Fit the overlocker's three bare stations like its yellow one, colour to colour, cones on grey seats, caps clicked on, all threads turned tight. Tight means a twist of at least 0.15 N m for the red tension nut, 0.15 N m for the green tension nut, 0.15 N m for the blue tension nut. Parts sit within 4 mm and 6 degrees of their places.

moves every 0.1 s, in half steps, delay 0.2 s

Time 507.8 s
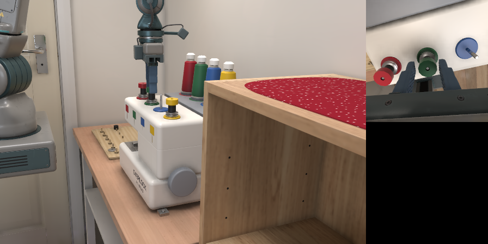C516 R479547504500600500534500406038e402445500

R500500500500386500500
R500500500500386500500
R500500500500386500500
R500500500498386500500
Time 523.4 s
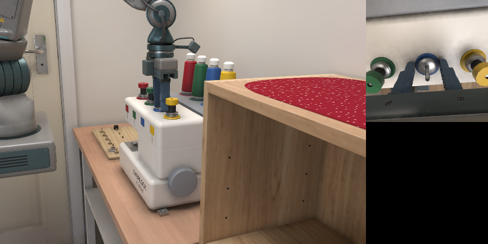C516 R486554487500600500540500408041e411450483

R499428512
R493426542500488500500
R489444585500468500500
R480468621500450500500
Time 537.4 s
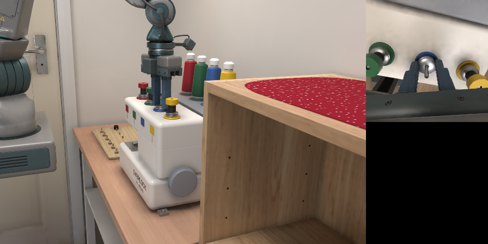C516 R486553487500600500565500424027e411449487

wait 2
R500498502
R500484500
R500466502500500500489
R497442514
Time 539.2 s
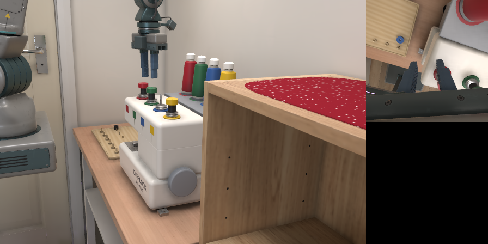C516 R473544539500600500574499433030e404445502

R443558613502492498500e550520529
R441560612502490500500e556524538
R443560613502490500500e557530552
R441560612500490500500e554534566
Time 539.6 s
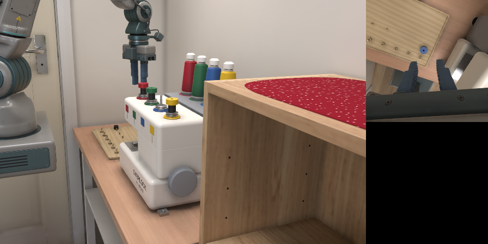C516 R462555562500600500578500437030e413448508

R441560613500492500500
R441560611502492500500
R443560611502492500500
R443564609500490500500
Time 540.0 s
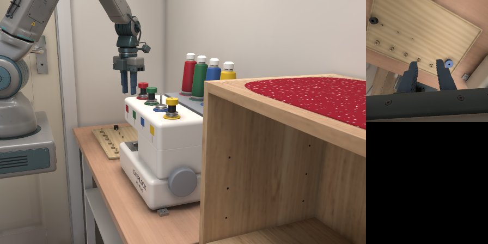C516 R450567585500600499582499442030e424455520

R445570607500490500500
R450582595502492500500
R457590577
R473590550502498500500
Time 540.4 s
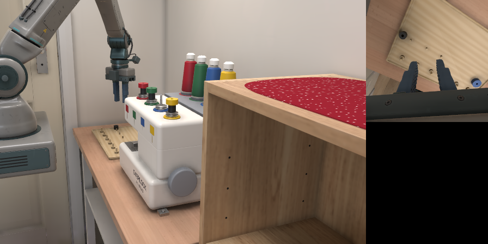C516 R437582609500600499585500448030e431468544

R484580529
R495558512
R498538502e509524517
R502518500e508512504
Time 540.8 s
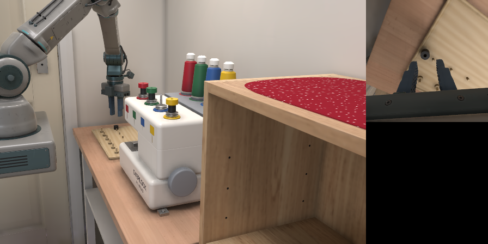C516 R432597618500600500586500449030e432477555

Re504504500
hold
hold
hold
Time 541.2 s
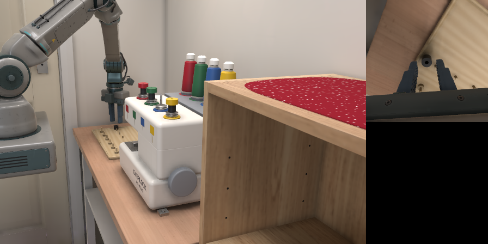C516 R432602619500600500586500449030e433480557

R498512498
R498524498
R498532500
R500530500
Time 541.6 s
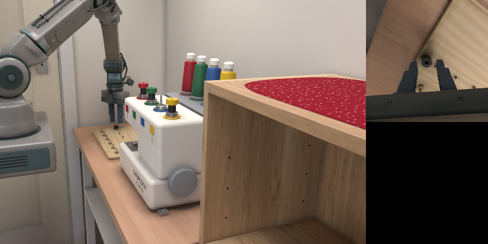C516 R432604618500600500586500449030e433481558

hold
R500506500
hold
R500500500
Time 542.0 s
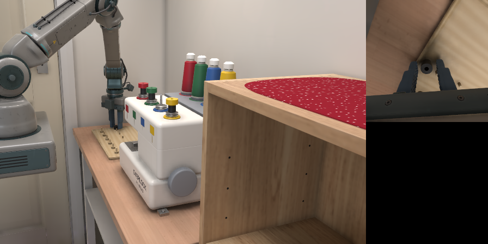C516 R432608618500600500586500449030e434483560

hold
R500500500500500500470
hold
hold
hold
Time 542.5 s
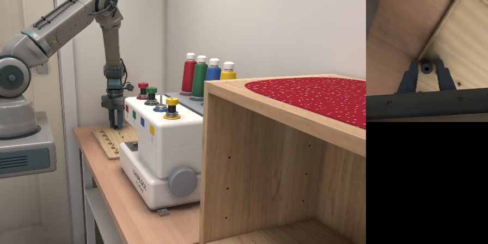C516 R432608618500600500586500449018e434483560

R500492500
R500476500
R507452490
R516430471500502500500
R530420444498504500500
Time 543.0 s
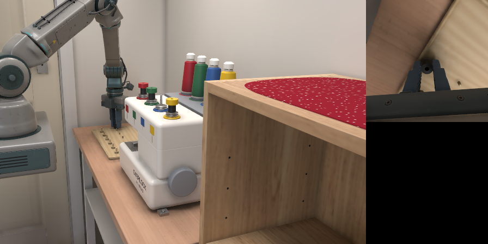C516 R432605619500600500586500449018e433481558

R541418420500506500500e502436410
R550424403500508500500
R555426395500508500500
R555426397498508500500
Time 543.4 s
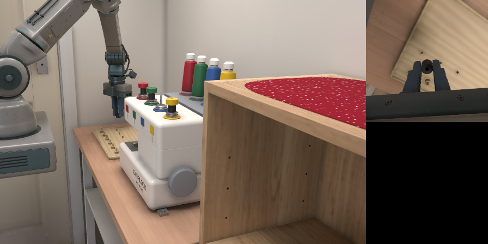C516 R437592609500600500585500447018e432471547

R554426399498508502500
R555426397498508502500
R555426395500508500500
R553424397500508500500
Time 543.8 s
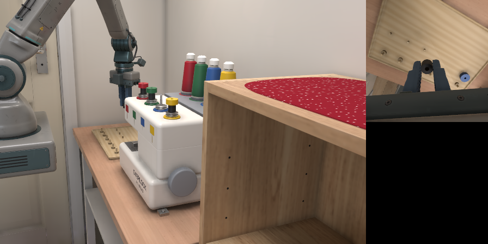C516 R448577589500600500582500443018e429459526

R554426399500508500500e448466431
R555426397498510500500e448470441
R555426397498510500500e445474452
R553426395498508500500
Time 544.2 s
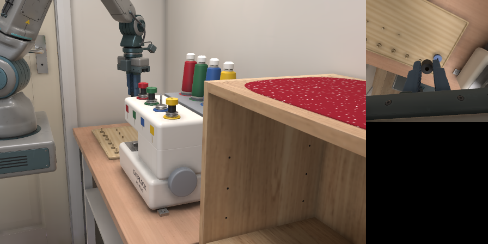C516 R459562569500600501579500438018e418451510

R553430395500508500500
R553432391500508500500
R549438387498508500500
R545446383498508500500
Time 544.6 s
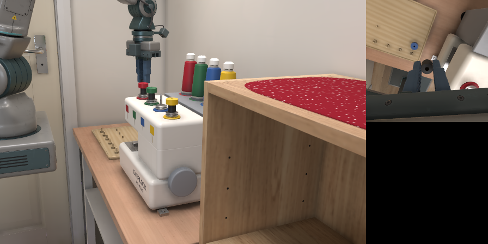C516 R469548548500600500575500434018e407446502

R542454378498508500500
R536464372500508500500
R530474368500510500500
R524486367498510500500
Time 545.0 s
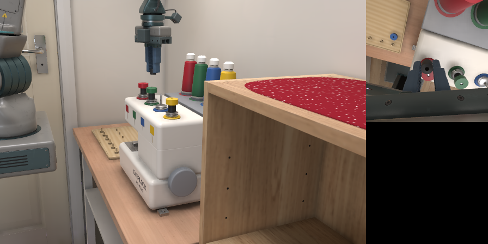C516 R480535522500600500571500429018e401444498

R522498371498508500500
R517516387498506500500
R514534413
R509540446e520510469
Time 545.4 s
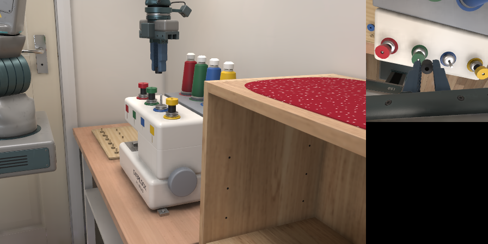C516 R484533499500600500567500425018e402445494

R503536478500500500500
R500524494
hold
hold
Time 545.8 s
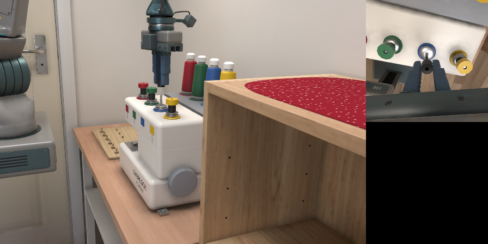C516 R486540486500600500565500424018e405446489

hold
R502504502
R502510502
R502514502
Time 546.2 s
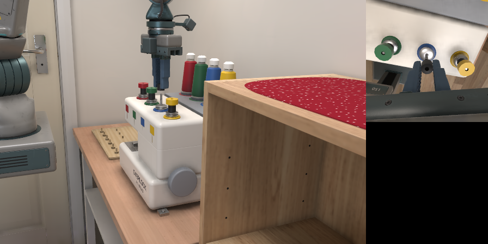C516 R486541487500600500565500424018e406447488

R500516500
R500526500
R500536500
R500538500
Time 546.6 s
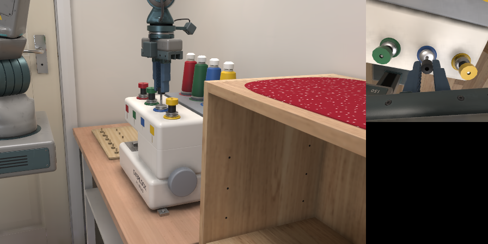C516 R487544487500600500565500424018e407447488

R500530500
R500526500
hold
hold
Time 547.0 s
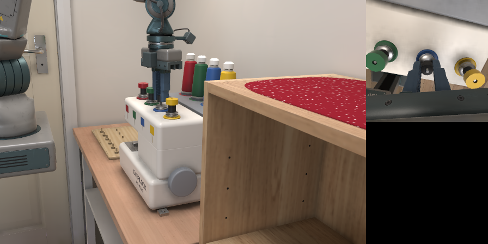C516 R487551487500600500565500424018e410449486

hold
hold
R500498500500500500512
hold
hold
